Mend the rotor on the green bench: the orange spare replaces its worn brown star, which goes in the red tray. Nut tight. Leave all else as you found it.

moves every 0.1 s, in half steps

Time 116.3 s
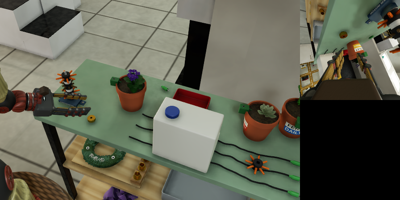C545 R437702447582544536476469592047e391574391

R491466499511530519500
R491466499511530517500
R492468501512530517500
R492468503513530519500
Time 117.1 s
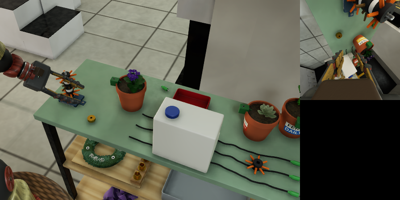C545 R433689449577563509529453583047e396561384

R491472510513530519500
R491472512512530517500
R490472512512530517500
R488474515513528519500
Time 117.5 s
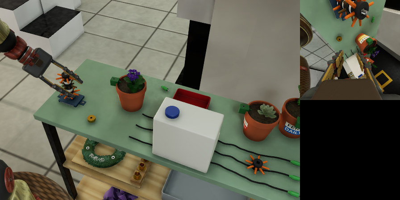C545 R430684452568573499553452570047e399558383

R487474517513528519500
R489474517511530519500
R489478517511530519500
R490480519512530517500
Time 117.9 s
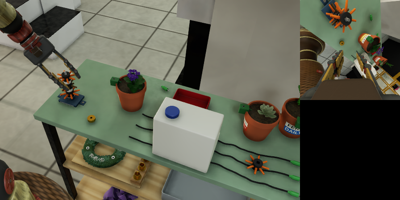C545 R427679456556583492574456551047e402555383

R488482519512530517500
R489484521513528519500
R489486521513528519500
R489488521513530519500
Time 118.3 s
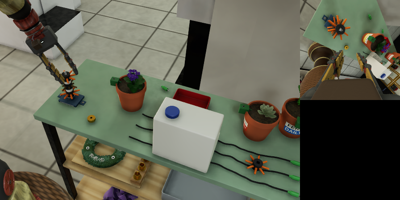C545 R424677462541590489588463529047e405555383

R489490523513530519500
R488492526513528519500
R488496526513528519500
R489498528512530517500
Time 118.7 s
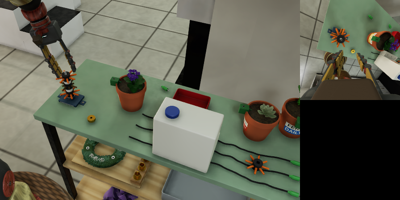C545 R422676468526596490597475505047e409555385

R491500527511530517500
R489502528513528519500
R491504527513528519500
R491506527513530519500
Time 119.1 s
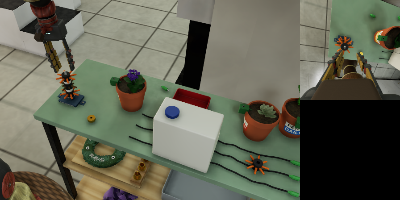C545 R419677475510599494598489482047e412556387

R489512528513528519500
R492528520512522515500
R494542513508516510500
R498544505
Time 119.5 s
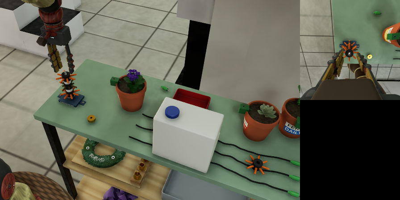C545 R417685479500600500594500467047e414559390

R500534500
R501516496
R501504496
hold
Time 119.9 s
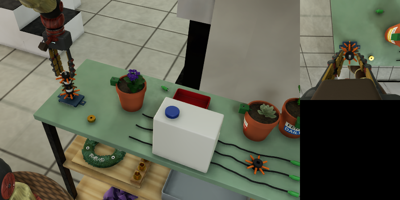C545 R417689479500600500594500467047e415561392

hold
hold
R501496497500500500480
R501496496
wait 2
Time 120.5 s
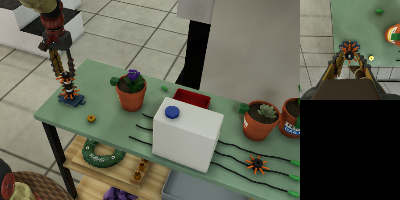C545 R417689479500600500594500467044e415561392

hold
hold
hold
hold
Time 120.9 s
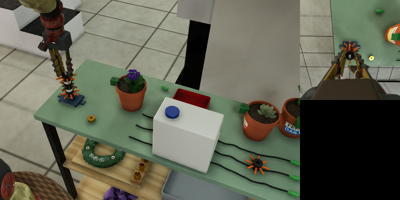C545 R417689479500600500594500467032e415561392

R503486497500500500495
R503466497
R503440497
R501422497
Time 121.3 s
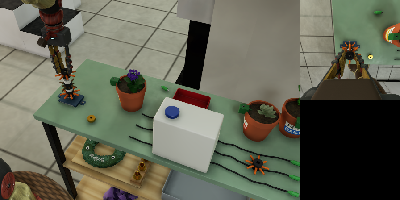C545 R417683479500600500594500467032e415558390

R486422486
R461434468
R438458452500500500500
R424482444
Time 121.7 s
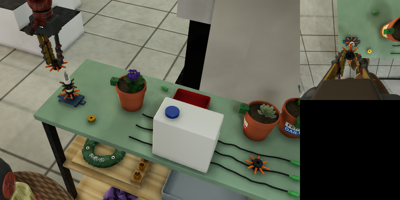C545 R410669473500600501594500467032e411551380

R427514446
R439544454
R458570466
R481586482
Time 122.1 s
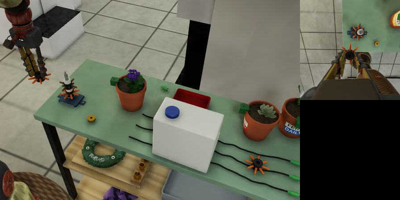C545 R396678464500600500594500467032e406551377

R495594491
R501596496
R501594496
R501590496
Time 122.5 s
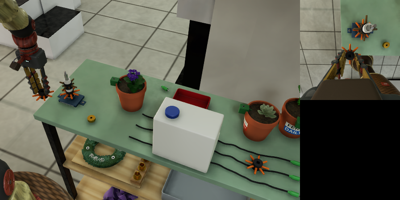C545 R395700463500600499594500467032e405560387

R501580496
R501564496
R501546497
R501528497
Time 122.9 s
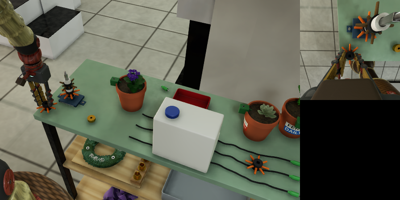C545 R395716463500600500594500467032e404567395

R501514497
R501504497
hold
hold
